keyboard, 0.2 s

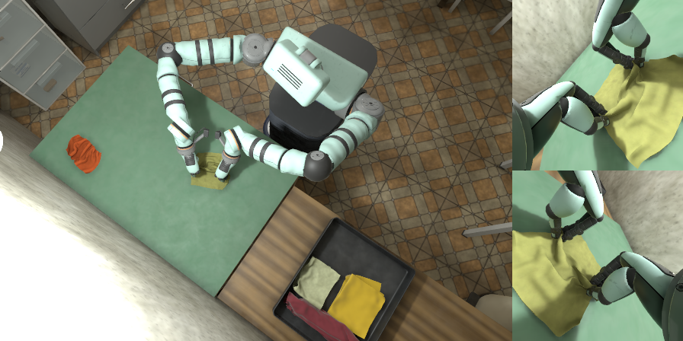R -235 1230 311, 0 100 -2, 14 -2 -99, 0, tips 12 28 103, 17 36 103, 4 36 104. L -135 1230 293, -1 100 -1, 47 2 88, 0, tips 13 -27 103, 18 -37 104, 4 -35 103. Base. Camera 1245, -1 97 25, 100 1 0

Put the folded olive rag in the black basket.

R> r2 w1 L> d1 r1 w1
